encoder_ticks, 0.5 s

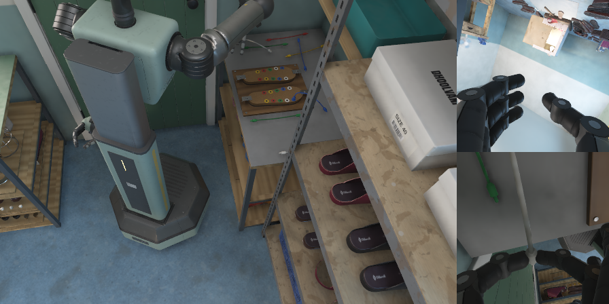R joints 96 25 -115 65 -72 23 -70, 622 -208 874, -11 11 -99, -93 -36 6, 6, tips 0 -14 129, 23 86 142, 0 10 132, -23 77 145. L joints 36 27 -138 67 -68 43 -126, -80 305 652, -99 -9 -6, 11 -95 -30, 22, tips 0 21 145, 23 -19 147, 0 -19 147, -23 -19 147. Torso joints 727. Base. Camera -760 -608 2089, 52 15 -84, 34 -94 4
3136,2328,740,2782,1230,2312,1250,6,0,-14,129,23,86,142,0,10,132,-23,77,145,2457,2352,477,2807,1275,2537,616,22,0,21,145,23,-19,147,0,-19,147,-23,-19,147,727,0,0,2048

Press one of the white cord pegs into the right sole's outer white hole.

3348,2285,599,3067,1189,2102,1649,0,0,9,110,23,80,145,0,-25,97,-23,77,145,2459,2354,479,2811,1274,2535,618,22,0,21,145,23,-18,147,0,-18,147,-23,-18,147,725,0,0,2048
